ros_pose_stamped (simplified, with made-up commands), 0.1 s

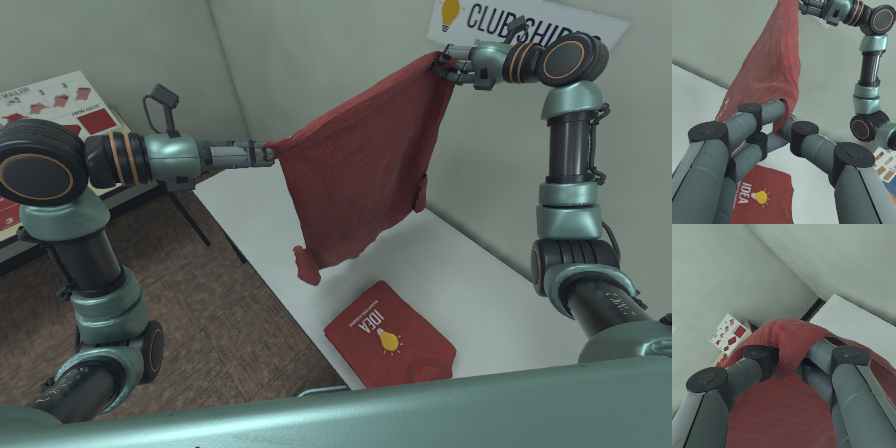R 710 -293 664, 81 47 -34, 15 -73 -66, 0, tips 0 -7 146, 12 2 147, -12 4 147. L 455 68 664, 40 -85 -35, -67 -53 52, 0, tips 0 3 145, 12 -7 147, -12 -2 145. Base. Head -6 54. Camera 128 -8 929, 58 -6 -82, -10 -100 0
right_pose: {position: {x: 0.7102, y: -0.2932, z: 0.6643}, orientation: {x: -0.811, y: 0.105, z: -0.456, w: 0.351}}
right_gripper: {position: 0.0000}
right_thumb: {thumb_x: 0.0000, thumb_y: -0.0067, thumb_z: 0.1455}
right_index: {index_x: 0.0115, index_y: 0.0023, index_z: 0.1475}
right_middle: {middle_x: -0.0115, middle_y: 0.0040, middle_z: 0.1468}
left_pose: {position: {x: 0.4548, y: 0.0684, z: 0.6640}, orientation: {x: 0.792, y: -0.222, z: 0.372, w: 0.430}}
left_gripper: {position: 0.0000}
left_thumb: {thumb_x: 0.0000, thumb_y: 0.0025, thumb_z: 0.1452}
left_index: {index_x: 0.0115, index_y: -0.0068, index_z: 0.1470}
left_middle: {middle_x: -0.0115, middle_y: -0.0021, middle_z: 0.1455}
base: {forward: 0.0000, left: 0.0000, turn_left: 0.000}
head: {pan: -0.099, tilt: 0.950}

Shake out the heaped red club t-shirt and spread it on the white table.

right_pose: {position: {x: 0.7125, y: -0.2940, z: 0.6318}, orientation: {x: -0.812, y: 0.102, z: -0.455, w: 0.352}}
right_thumb: {thumb_x: 0.0000, thumb_y: 0.0238, thumb_z: 0.1249}
right_index: {index_x: 0.0115, index_y: -0.0233, index_z: 0.1319}
right_middle: {middle_x: -0.0115, middle_y: -0.0216, middle_z: 0.1316}
left_pose: {position: {x: 0.4542, y: 0.0672, z: 0.6324}, orientation: {x: 0.805, y: -0.191, z: 0.355, w: 0.436}}
left_thumb: {thumb_x: 0.0000, thumb_y: -0.0278, thumb_z: 0.1238}
left_index: {index_x: 0.0115, index_y: 0.0191, index_z: 0.1323}
left_middle: {middle_x: -0.0115, middle_y: 0.0191, middle_z: 0.1324}
base: {forward: 0.0000, left: -0.0001, turn_left: 0.000}
